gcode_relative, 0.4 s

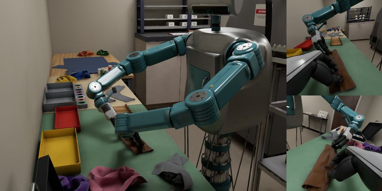R 478 -61 44, -45 3 -89, 1 100 3, 15, tips 15 32 124, 21 61 125, 4 62 125. L 434 82 45, -55 -20 -81, -30 95 -3, 15, tips 15 -32 124, 21 -62 125, 4 -62 125. Base. Camera 712 1114 589, -27 -91 -31, -96 28 0

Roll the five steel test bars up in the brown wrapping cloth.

T1 G91 G1 X2.1 Y-3.8 Z3.1 A0.0 B0.0 C0.0 S25.8
T1 M100 (thumb) -0.2 -5.3 -0.3
T1 M100 (index) 0.2 5.4 0.0
T1 M100 (middle) 0.2 4.7 -0.2
T2 G91 G1 X1.8 Y4.2 Z3.3 A0.0 B0.0 C0.0 S26.3
T2 M100 (thumb) -0.2 5.7 0.2
T2 M100 (index) 0.2 -5.6 -0.1
T2 M100 (middle) 0.0 -5.2 0.0
